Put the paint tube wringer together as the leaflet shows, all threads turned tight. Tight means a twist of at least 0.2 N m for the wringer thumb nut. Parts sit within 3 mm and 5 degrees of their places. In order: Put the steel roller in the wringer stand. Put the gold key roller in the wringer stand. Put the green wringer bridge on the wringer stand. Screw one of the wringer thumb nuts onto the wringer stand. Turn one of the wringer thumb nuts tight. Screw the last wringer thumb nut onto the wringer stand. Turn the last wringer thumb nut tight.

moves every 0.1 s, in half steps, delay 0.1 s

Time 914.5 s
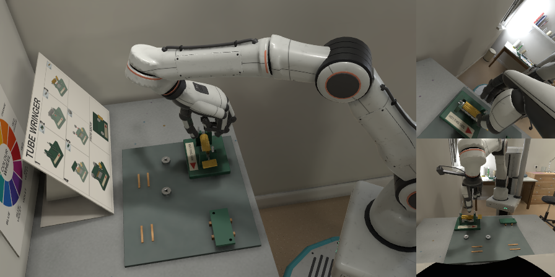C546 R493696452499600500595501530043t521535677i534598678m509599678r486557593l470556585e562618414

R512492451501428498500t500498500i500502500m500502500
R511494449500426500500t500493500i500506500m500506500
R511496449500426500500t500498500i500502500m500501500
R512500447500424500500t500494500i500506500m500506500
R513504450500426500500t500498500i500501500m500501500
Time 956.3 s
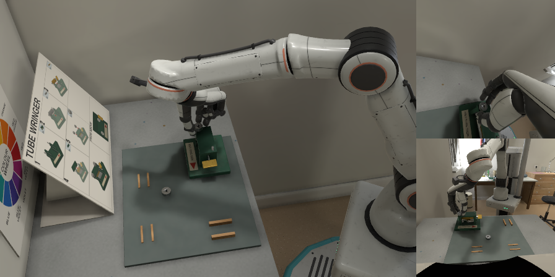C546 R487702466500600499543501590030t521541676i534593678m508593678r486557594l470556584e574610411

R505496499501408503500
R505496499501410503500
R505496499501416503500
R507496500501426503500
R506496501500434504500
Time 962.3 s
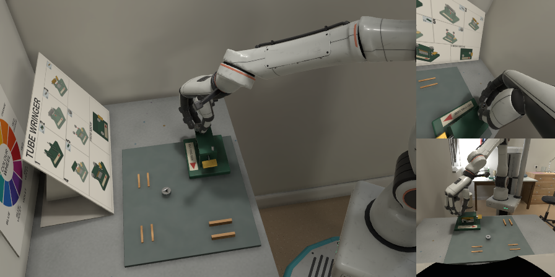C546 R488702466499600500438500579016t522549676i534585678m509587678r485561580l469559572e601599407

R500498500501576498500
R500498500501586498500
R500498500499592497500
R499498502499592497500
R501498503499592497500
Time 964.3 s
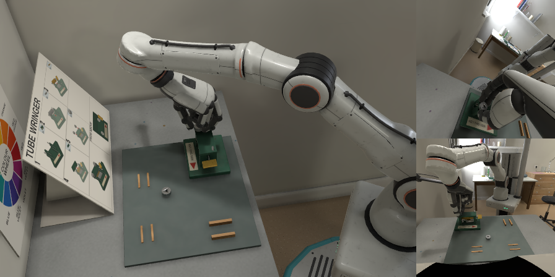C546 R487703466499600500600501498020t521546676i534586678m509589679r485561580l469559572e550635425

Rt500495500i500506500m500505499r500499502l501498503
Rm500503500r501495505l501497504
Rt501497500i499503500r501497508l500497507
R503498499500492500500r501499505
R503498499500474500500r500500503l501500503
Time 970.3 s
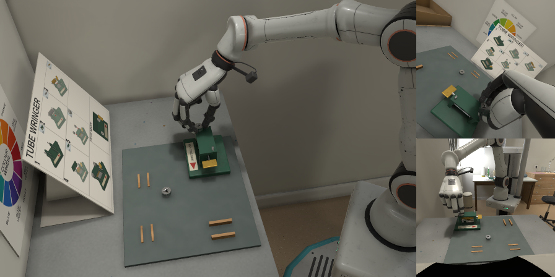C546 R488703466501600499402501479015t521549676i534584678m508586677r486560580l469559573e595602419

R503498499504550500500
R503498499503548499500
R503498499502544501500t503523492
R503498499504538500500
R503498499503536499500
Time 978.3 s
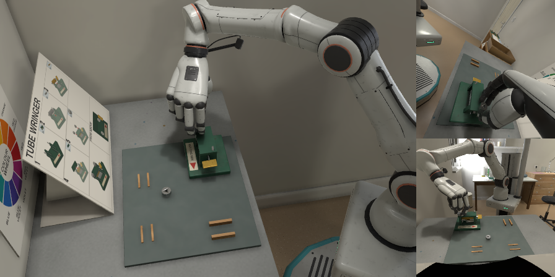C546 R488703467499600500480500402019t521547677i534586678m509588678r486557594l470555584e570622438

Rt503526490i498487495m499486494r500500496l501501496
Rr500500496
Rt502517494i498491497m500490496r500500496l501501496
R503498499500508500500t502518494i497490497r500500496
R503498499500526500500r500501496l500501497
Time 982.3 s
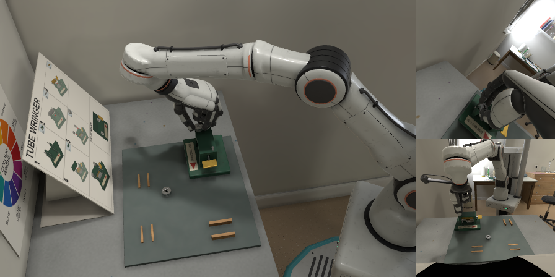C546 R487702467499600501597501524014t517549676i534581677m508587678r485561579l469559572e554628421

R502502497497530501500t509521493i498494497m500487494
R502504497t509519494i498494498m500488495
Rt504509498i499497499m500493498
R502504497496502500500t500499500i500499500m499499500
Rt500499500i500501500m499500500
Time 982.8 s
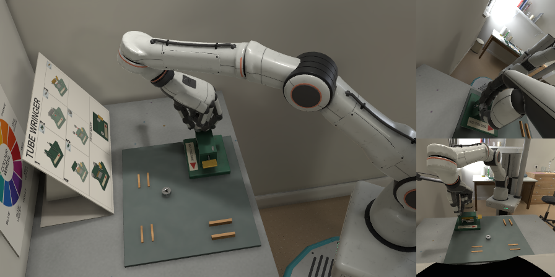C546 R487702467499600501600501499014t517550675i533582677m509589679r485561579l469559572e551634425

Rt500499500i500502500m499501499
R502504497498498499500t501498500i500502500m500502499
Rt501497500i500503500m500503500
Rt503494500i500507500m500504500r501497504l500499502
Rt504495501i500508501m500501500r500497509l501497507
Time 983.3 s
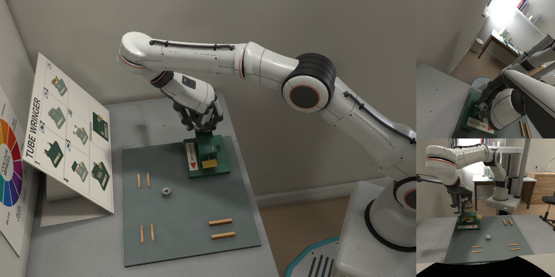C546 R487703467500600500600500498022t516546676i534585677m508591678r485561579l469559572e550635425

R503498499t504498501i500505501m500499500r500498506l501498505
R503492499499488502500t502498501i500503501m501500500r500499503l502497505
R503484499499470502500t501500500i499500500m501500499r500500503l501498504
R503472499500448500500t501496500i500503500m500503499l501498504
R503464499500430500500t501500500i500499500m499500500r500500503
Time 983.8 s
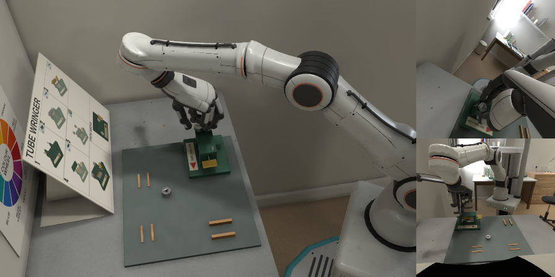C546 R487702466499600499600501509031t520541677i534593678m509593678r486557588l470555580e552632424

R498464487502422501500t501496500i500503500m500504500r500500503l500500502
R490472473502422501500t500497500r500500503l500501502
R481484457502422501500i500503500r500500503
R477492448502424501500
R476494442502426501500
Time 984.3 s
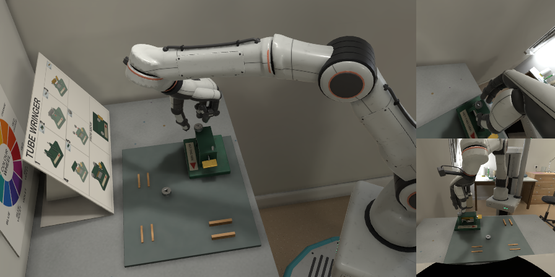C546 R485695461500600499570501571039t521536677i534596678m509597678r486557593l470555584e565616412

R475496439501428503500
R475502439501428503500
R474510441501428503500
R475520439499428502500
R475530439499426502500
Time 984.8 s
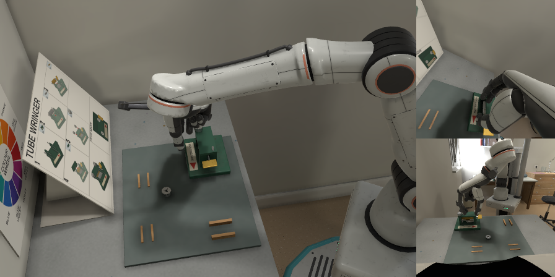C546 R477696446500600500508500600040t521536677i534597678m509597678r486557594l470555584e579606403

R476538442498426503500
R476544442498428503500
R476542445498432503500
R480538451498440503500
R485530462498452503500
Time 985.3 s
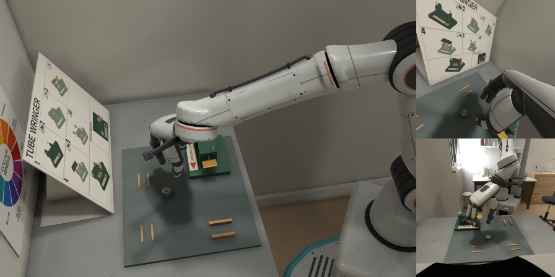C546 R469707430501600500444500583040t521536677i534597678m509597678r486557594l470555584e587603401

R490522473498464503500
R495512485498478503500
R500502496498492503500
hold
R502498501
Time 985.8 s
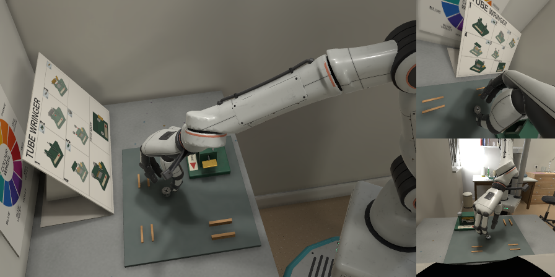C546 R466712423500600500422500563040t521536677i534597678m509597678r486557594l470555584e588603401

hold
hold
R502502501
R502516501
R502532501
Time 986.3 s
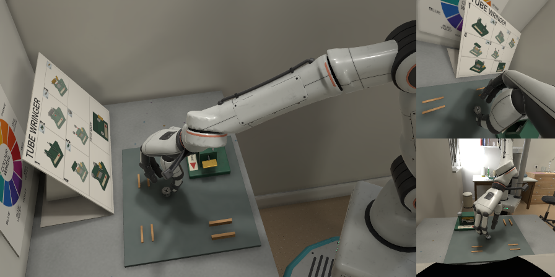C546 R466713423499600500423500563040t521536677i534597678m509597678r486557594l470555584e588603401

R502538501
R500534500
R502528501
R502518501t500504500i500497500m500498500
Rt500506500i500494500m500495500
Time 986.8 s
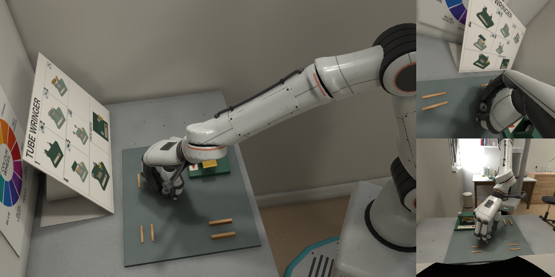C546 R466722423500600500423500563040t521536677i534596678m509597678r486557594l470555584e583604402

hold
Rt500505500i500494500m500495500
Rt500504500i500494500m500495500
Rt500504500i500494500m500495500
Rt500504500i500494500m500495500
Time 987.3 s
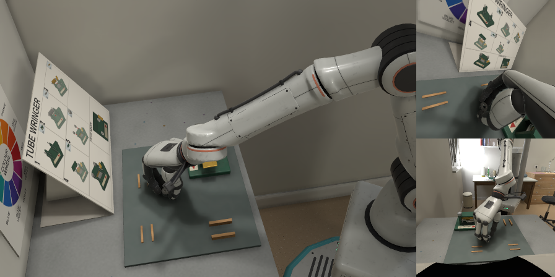C546 R466723423499600500423500563022t521545677i534587678m509589678r486557594l470555584e583605402

Rt500504500i500494500m500495500
Rt500502499i500498499m500499499
Rt501508497i499497498m500498498r500500498l501501498
Rt501514495i498495497m499495497r500500496l501501496
R502496501t501515496i498493498m499494498r500500496
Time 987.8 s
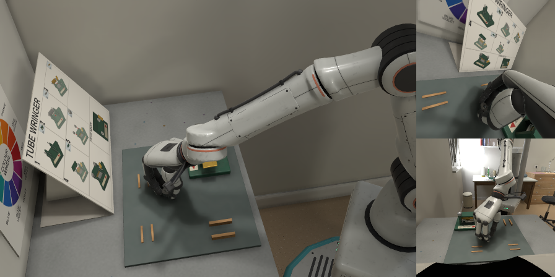C546 R466723423499600500423500563018t522547676i534584678m509587677r486557593l470556583e583605402

R503474502500498500500r500500496l501501496
R501452505500494500500r500500496l501501497
R499440518500484500500m500493497r500501496l501501497
R498440531500474500500i499492497r500501496l500501497
R497440537500468500500
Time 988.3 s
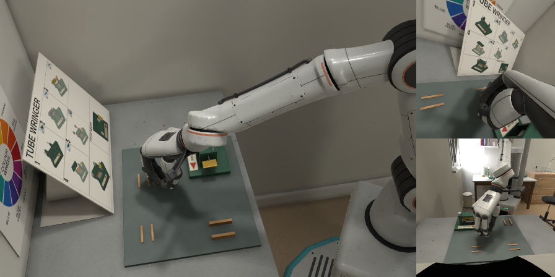C546 R465713426500600500417500556016t521548676i533584678m508587677r486558586l470557577e587603402

R498448536499466502500r500501496l500501497
R499454534499468502500
R499456534500468500500i499494498r499501497l500501497
R502460533498468499500
R506466529497466501500r499502498
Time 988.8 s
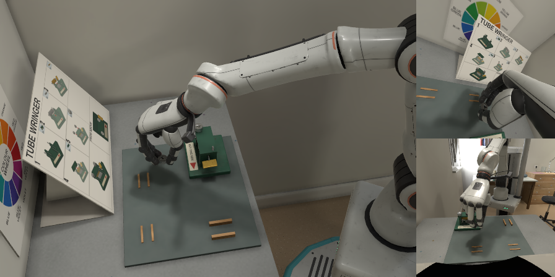C546 R464700435500600501404500528016t521548676i534583678m508587677r486559581l469559573e592601406

R512472523499464502500
R513476521500464500500
R513476521498464499500
R521482519498458499500
R531492513498452499500
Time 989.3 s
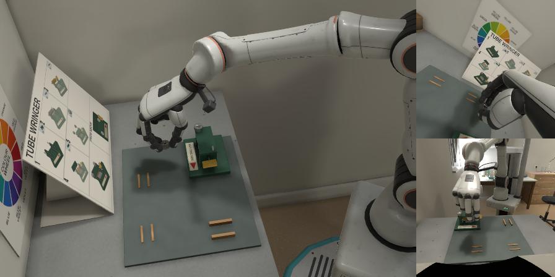C546 R467693441499600501400500494016t521548676i534583678m508587677r485560580l469559572e593602410

R538496510497448501500
R543498509498444499500
R550500510498436499500
R552502509498430496500
R556502511498424496500
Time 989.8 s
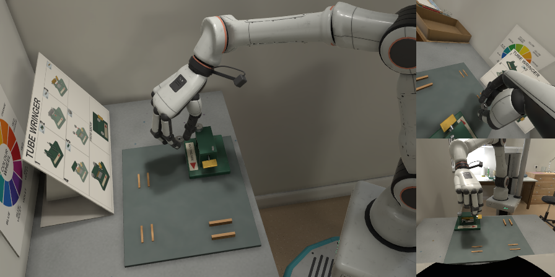C546 R478692444498600501418499443016t521548676i534583678m508587677r485560580l469559572e591603415

R560504512499422495500
R560504512499420495500
R559502511499422495500
R554502510500428493500
R546508508501440491500
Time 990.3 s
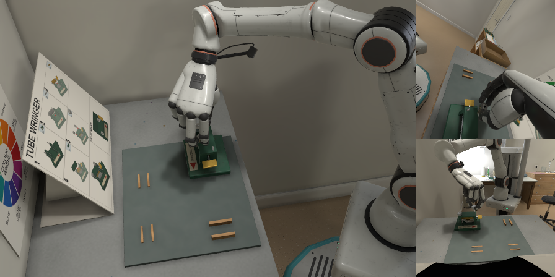C546 R493693446496600501478500402016t521548676i534583678m508587677r485560580l469559572e583608423

R530522504501460491500
R518530501500478493500
hold
R506506501
hold
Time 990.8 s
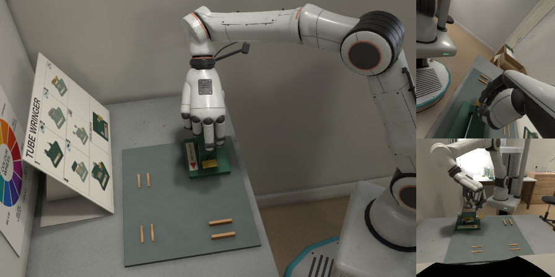C546 R498697447498600500505500400016t521548676i534583678m508587677r485560580l469559572e577612426

R503498499499500497500
hold
hold
R503504499
R504510500
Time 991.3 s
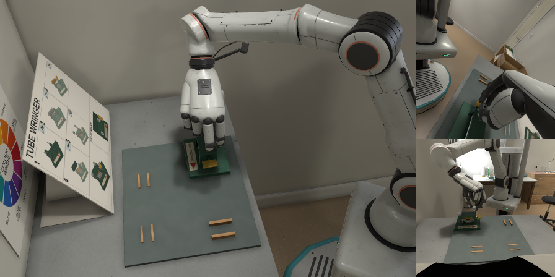C546 R498697447500600500505500400016t521548676i534583678m508587677r485560580l469559572e577612426

R504512500
R503508499
R503508499
R503508499
hold
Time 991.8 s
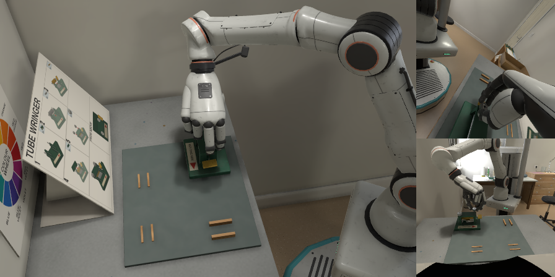C546 R499701447500600500505500400016t521548676i534583678m508587677r485560580l469559572e576612426

hold
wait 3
R502500501t501515496i498493498m500492497r500501499
R500504500
Rt501515495i498492497
R503502499500504500500
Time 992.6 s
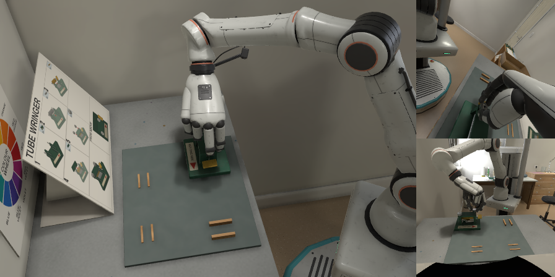C546 R498702447500600500505500400016t521548676i534583678m509587677r486561579l469559572e576613427

R503500499500520500500
R503498499502540501500
R504498498501562503500
R504498498501582503500
R505498499501592503500
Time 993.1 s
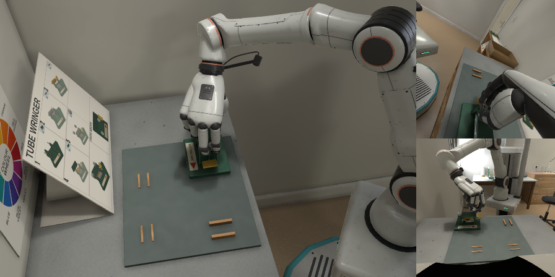C546 R499702447501600500468500405015t521548676i534582677m509586677r486561579l469559572e582609424

R504498498502592504500
R504498498502590504500
R504498498502586504500
R504498498502574504500
R504498498502564504500
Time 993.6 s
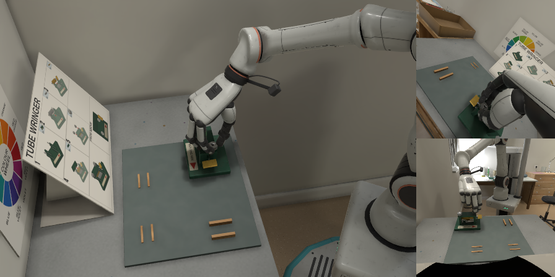C546 R498702446501600499408500460015t520548676i534582677m509587677r486561579l469559572e603599411

R504498498503558502500
R503498499503550502500
R503498499503542502500
R503498499503538499500t503515496
R503500499503536499500
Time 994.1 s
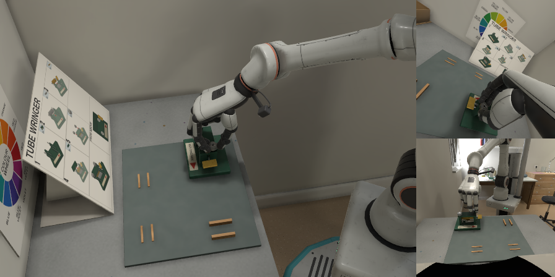C546 R498702446500600499400500508015t520548676i534583677m509587677r486561579l469559572e614597402

R503500499502536501500
R503498499502536501500
R503498499503534499500
R503500499503532499500
R501500498501532498500
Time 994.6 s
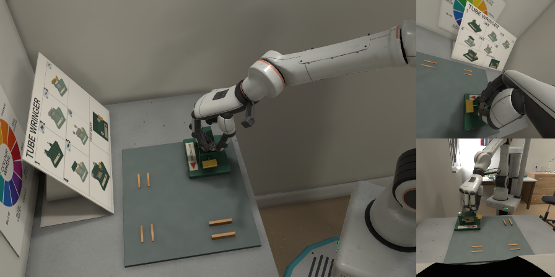C546 R498702446499600500409499541015t521549676i534583678m509587678r486561579l469559572e618597400

R501498498501534498500
R503500499501536498500
R503500499501542498500
R501500498501548498500
R501500498503550499500
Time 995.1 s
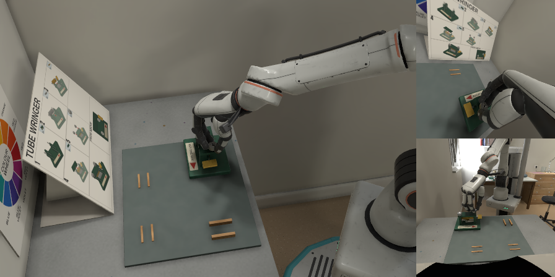C546 R498702446499600499429500570015t521549676i534583678m509587678r486561579l469559572e617597400

R500498500503560499500
R500498500501578498500
R500498500501590498500
R500498500501592498500
R499498502499590497500
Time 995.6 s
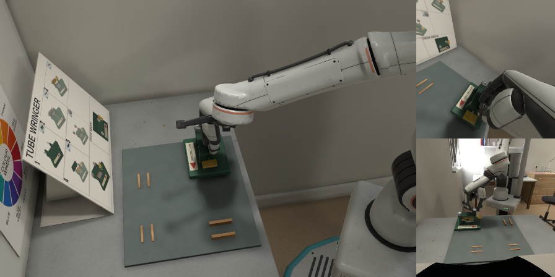C546 R497702446498600500490500600015t522549676i534583678m509587678r486561579l469559572e604598402

R499498502499592497500
R501498503499592497500
R501498503499592497500
R502498501499592497500
R502498501498592499500
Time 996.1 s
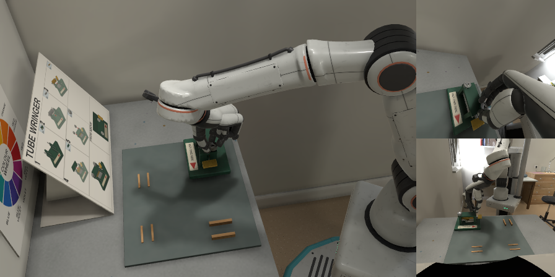C546 R497702446499600501569500572015t522548676i534583678m509587677r486561579l469559572e579606405

R503498502498592499500
R503498502497592501500
R503498502497590501500
R503498502497590501500
R503498502497592501500
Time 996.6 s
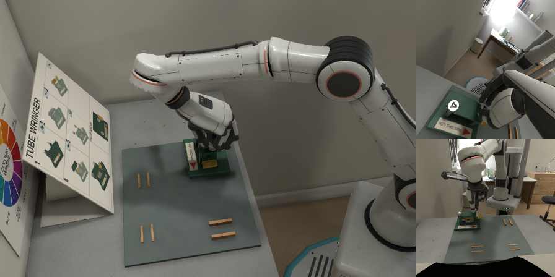C546 R497702447499600501600501492015t522548676i534583678m509587677r486561579l469559572e563618414

R504498500497590501500
R504498500496588502500
R504498500498584503500
R504498500498572503500
R504498500498552503500
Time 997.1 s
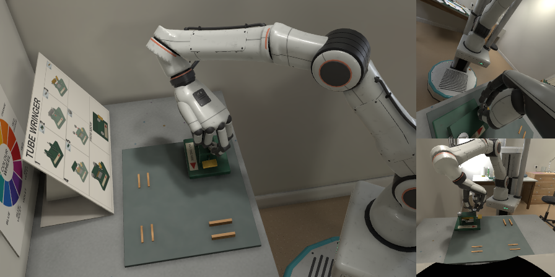C546 R498702447501600501561500421015t522548676i534583678m509586677r486561579l469559572e564621425

R504498500498528503500
R503498499498510503500t501514496
Rt500507498i499497499m500496498
R503498499501500503500t501500500i500501500m500501500
Rt500499500
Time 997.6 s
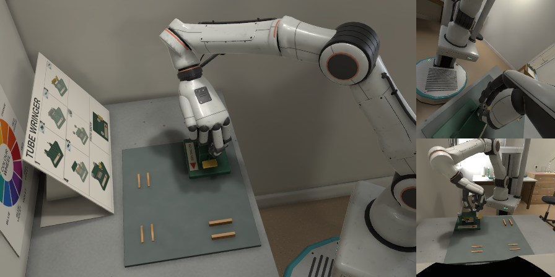C546 R498702447500600500544500410016t522548676i534583678m509587677r486561579l469559572e568618427

R503498499500498500500t500499500i500502500m500502500
Rt500498500i500502500m500502500
Rt500497500i500503500m500503500
Rt500495500i500506500m500504500r500499502l500499502
Rm500502500r500497509l501497508
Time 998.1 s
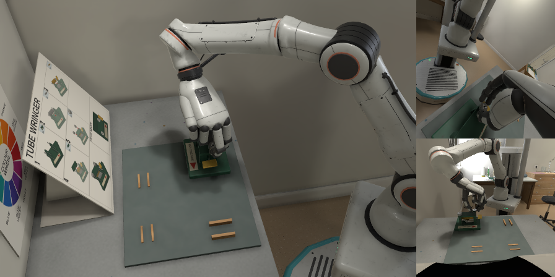C546 R498702447499600500545500411024t522544677i534587678m509591678r486561579l469559572e568618427

Rt500498500r500498506l500498506
R500498500500488500500r500499504
R500496500500468500500r500500503l501498504
R498496499500446500500
R498498499502426501500r500500503l501499504
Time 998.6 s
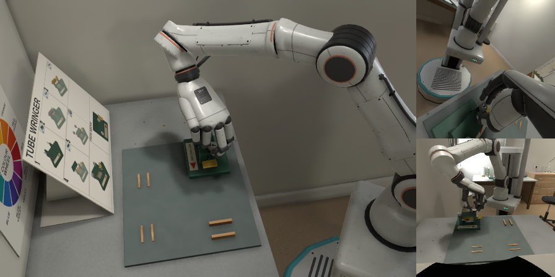C546 R498702447499600500559500419030t521541677i534591678m509592678r486558588l469555581e566619426

R499500497503414499500r500500503
R499498497502408497500r500500503l500501502
R499500497502406497500
R499500497502404497500r500499502
R502498497504404498500
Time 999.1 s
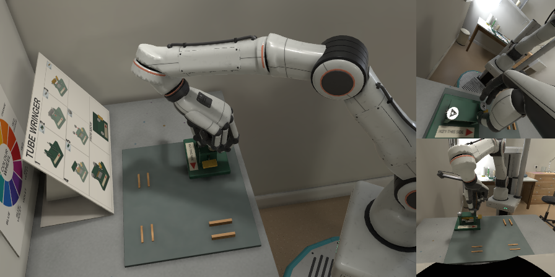C546 R497702447498600499599501489030t521541677i534591678m509592678r486558593l469555584e562620418

R504498498503404499500
R504496498503406499500
R501496498503406499500
R502496497503406499500
R504496498502406501500
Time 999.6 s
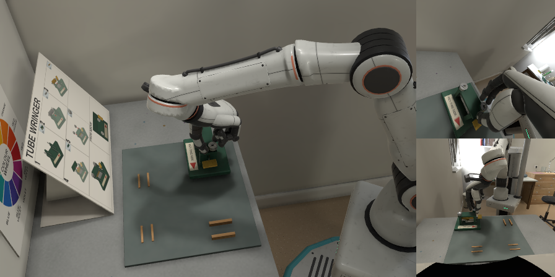C546 R497702446500600500570501572030t521541677i534591678m509592678r486557594l469555584e574609406

R505496499502404501500
R505498499502406501500
R505498496501406503500
R505496499501404503500
R507496500501410503500
